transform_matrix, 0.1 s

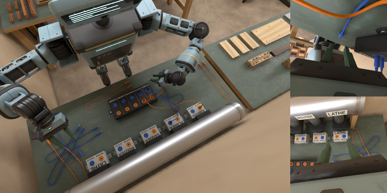R 528 -355 290, 61 10 -78, 16 -99 0, 46. L 297 202 51, -65 -44 -62, 56 -83 0, 31. Base. Camera 725 -95 935, -34 19 -92, 45 89 2
right matrix: 0.773 0.164 0.612 0.528 0.129 -0.986 0.102 -0.355 0.621 0.000 -0.784 0.290; gripper: 0.046
left matrix: 0.508 0.563 -0.652 0.297 0.350 -0.827 -0.440 0.202 -0.787 -0.004 -0.617 0.051; gripper: 0.031
base: 0.000 0.000 0.000

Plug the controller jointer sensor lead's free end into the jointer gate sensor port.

right matrix: 0.773 0.164 0.613 0.528 0.129 -0.986 0.102 -0.355 0.621 0.000 -0.783 0.290
left matrix: 0.505 0.570 -0.648 0.296 0.354 -0.821 -0.447 0.202 -0.787 -0.004 -0.617 0.026
